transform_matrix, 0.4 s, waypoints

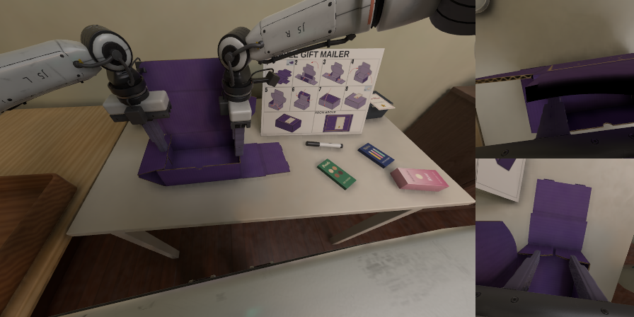R 485 -80 871, 1 0 -100, -100 7 -1, 62. L 509 149 879, 1 -1 -100, -7 -100 1, 0. Base. Camera 138 -15 1237, 61 -12 -78, -19 -98 0
right matrix: -0.069 -0.998 0.009 0.485 -0.998 0.069 0.002 -0.080 -0.002 -0.009 -1.000 0.871; gripper: 0.062
left matrix: 0.998 -0.069 0.009 0.509 -0.069 -0.998 -0.011 0.149 0.010 0.010 -1.000 0.879; gripper: 0.000
base: 0.000 0.000 0.000

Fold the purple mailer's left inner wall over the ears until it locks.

right matrix: -0.067 -0.998 0.000 0.486 -0.998 0.067 -0.005 -0.081 0.005 0.000 -1.000 0.859; gripper: 0.063
left matrix: 0.998 -0.070 -0.001 0.511 -0.070 -0.998 0.000 0.151 -0.001 0.000 -1.000 0.850
